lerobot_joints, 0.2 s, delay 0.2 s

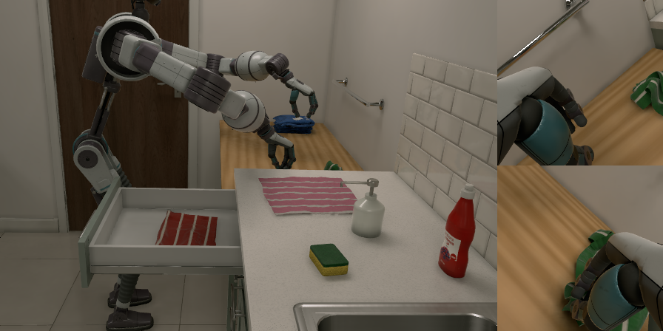R joints 93 65 -104 117 28 -48 73, 648 -276 852, 6 1 -100, 99 11 6, 0, tips 23 50 150, 29 69 153, 6 71 153. L joints 90 25 -73 94 44 -68 45, 810 -71 1030, 9 -4 -100, -91 40 -9, 30, tips 21 -33 153, 30 -83 155, 6 -83 154. Torso joints 507. Base. Camera 31 -2035 1503, 25 91 -33, 97 -25 5
{"right_j1.pos": 93.0, "right_j2.pos": 65.0, "right_j3.pos": -103.9, "right_j4.pos": 116.7, "right_j5.pos": 27.7, "right_j6.pos": -47.9, "right_j7.pos": 73.4, "right_grip.pos": 0, "right_thumb_x.pos": 22.7, "right_thumb_y.pos": 49.5, "right_thumb_z.pos": 150.4, "right_index_x.pos": 29.4, "right_index_y.pos": 69.5, "right_index_z.pos": 152.6, "right_middle_x.pos": 5.9, "right_middle_y.pos": 70.6, "right_middle_z.pos": 152.7, "left_j1.pos": 90.0, "left_j2.pos": 25.0, "left_j3.pos": -72.9, "left_j4.pos": 93.5, "left_j5.pos": 44.3, "left_j6.pos": -67.5, "left_j7.pos": 44.6, "left_grip.pos": 25, "left_thumb_x.pos": 21.4, "left_thumb_y.pos": -32.9, "left_thumb_z.pos": 152.8, "left_index_x.pos": 29.6, "left_index_y.pos": -83.5, "left_index_z.pos": 154.6, "left_middle_x.pos": 5.6, "left_middle_y.pos": -83.0, "left_middle_z.pos": 154.2, "t1.pos": 507.3, "forward.pos": 0.0, "left.pos": 0.0, "turn_left.pos": 0.0}

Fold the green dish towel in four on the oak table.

{"right_j1.pos": 92.9, "right_j2.pos": 65.6, "right_j3.pos": -103.6, "right_j4.pos": 117.9, "right_j5.pos": 27.4, "right_j6.pos": -48.7, "right_j7.pos": 73.8, "right_grip.pos": 0, "right_thumb_x.pos": 22.7, "right_thumb_y.pos": 52.4, "right_thumb_z.pos": 149.5, "right_index_x.pos": 29.4, "right_index_y.pos": 67.2, "right_index_z.pos": 151.7, "right_middle_x.pos": 5.8, "right_middle_y.pos": 70.5, "right_middle_z.pos": 152.7, "left_j1.pos": 89.9, "left_j2.pos": 25.0, "left_j3.pos": -72.9, "left_j4.pos": 93.5, "left_j5.pos": 44.3, "left_j6.pos": -67.6, "left_j7.pos": 44.6, "left_grip.pos": 25, "left_thumb_x.pos": 21.6, "left_thumb_y.pos": -32.7, "left_thumb_z.pos": 152.9, "left_index_x.pos": 29.6, "left_index_y.pos": -83.7, "left_index_z.pos": 154.2, "left_middle_x.pos": 5.6, "left_middle_y.pos": -83.2, "left_middle_z.pos": 154.3, "t1.pos": 507.4, "forward.pos": 0.1, "left.pos": 0.0, "turn_left.pos": 0.0}
